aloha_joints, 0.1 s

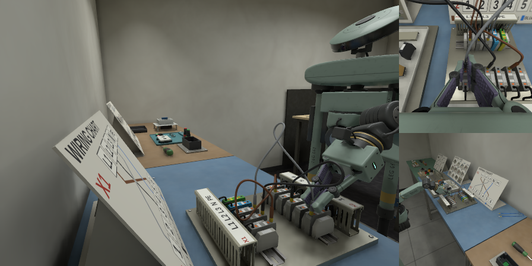R joints -79 80 64 127 104 70 -24, 743 56 87, 72 -29 -63, -38 -92 0, 6. Torso joints 556. Base. Camera 1168 170 307, -67 -72 -19, -73 69 -2
[-1.373, 1.397, 1.122, 2.222, 1.807, 1.216, -0.427, 0.05, 0.556, 0.000, 0.000, 0.000]

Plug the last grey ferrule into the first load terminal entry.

[-1.362, 1.413, 1.114, 2.211, 1.788, 1.232, -0.431, 0.00, 0.556, 0.000, 0.000, 0.000]
